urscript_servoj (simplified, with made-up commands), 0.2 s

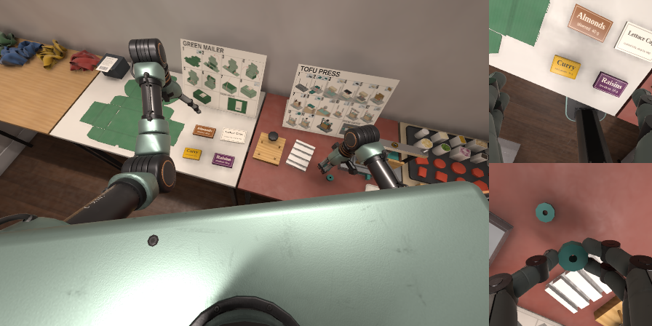R joints -12 34 103 34 -90 -101, 362 -390 113, -1 1 -100, -31 95 2, 23, tips 0 -20 145, 12 20 146, -12 20 146. L joints 37 -6 76 -5 -113 92, 590 192 266, 0 0 -100, 0 -100 0, 126, tips 0 75 145, 12 -74 147, -12 -74 147. Torso joints 945. Base. Camera 112 -8 832, 39 -4 -92, -11 -99 0
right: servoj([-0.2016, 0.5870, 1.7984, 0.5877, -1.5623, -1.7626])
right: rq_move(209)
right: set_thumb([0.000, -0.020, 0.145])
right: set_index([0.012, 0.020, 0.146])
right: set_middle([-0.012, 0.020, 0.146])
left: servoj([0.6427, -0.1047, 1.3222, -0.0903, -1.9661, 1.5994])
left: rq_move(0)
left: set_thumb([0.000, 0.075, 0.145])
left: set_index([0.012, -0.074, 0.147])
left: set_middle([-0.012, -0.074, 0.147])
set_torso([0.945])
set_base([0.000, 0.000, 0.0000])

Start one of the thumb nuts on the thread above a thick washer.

right: servoj([-0.1090, 0.6949, 1.7721, 0.6971, -1.6348, -1.9695])
right: rq_move(238)
right: set_thumb([0.000, -0.010, 0.141])
right: set_index([0.012, 0.012, 0.144])
right: set_middle([-0.012, 0.012, 0.144])
left: servoj([0.6416, -0.1045, 1.3246, -0.0904, -1.9672, 1.5991])
